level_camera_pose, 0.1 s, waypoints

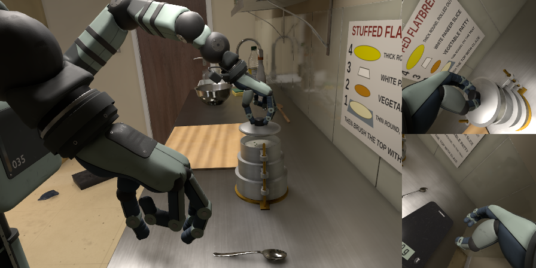R -53 185 239, 0 100 0, 100 0 -9, 34, tips 12 16 105, 20 62 105, 6 63 105, -8 34 55. L 123 221 669, 0 100 0, -99 0 12, 17, tips 13 -25 104, 20 -54 105, 6 -54 105, -8 -35 47. Base. Camera 418, -3 35 94, 100 9 0
R487546310500600500600500491034t500500500i500500500m500500500r500500500 L531555417500600500401500512017t500500500i500500500m500500500r500500500 B500500500

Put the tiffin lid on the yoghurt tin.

R487546310500600501600500491033i500501500 L531558417500600500401500512002t501486496i498508497m500506498r500501501
